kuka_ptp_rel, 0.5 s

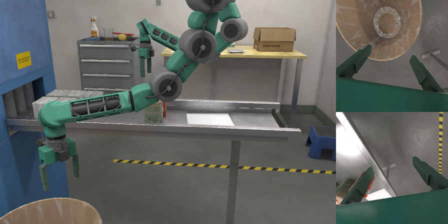R joints 14 -28 62 77 122 145 108, 399 -338 1014, 0 0 -100, 0 -100 0, 104. L joints 26 9 18 56 150 100 95, 450 456 795, 0 0 -100, -47 -88 0, 104. Torso joints 425. Base. Camera -142 1264 1375, 24 -91 -33, -97 -25 0

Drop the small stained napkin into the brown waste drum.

END
